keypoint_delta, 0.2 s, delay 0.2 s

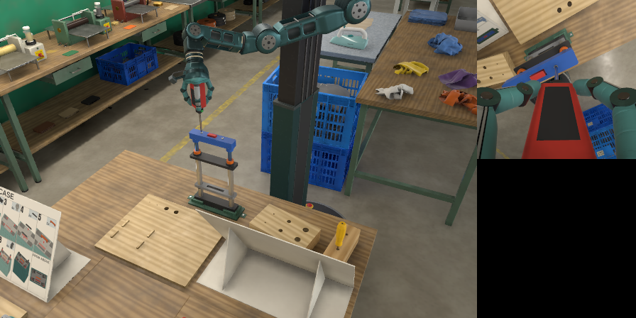R -157 675 1286, 0 100 1, -10 -1 100, 41, tips 0 -29 152, 26 15 152, -24 14 151. Base. Camera 1166, -1 59 81, 100 2 0

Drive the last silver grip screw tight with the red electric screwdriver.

R500493500499500515502500485t501538477i459465465m536484476
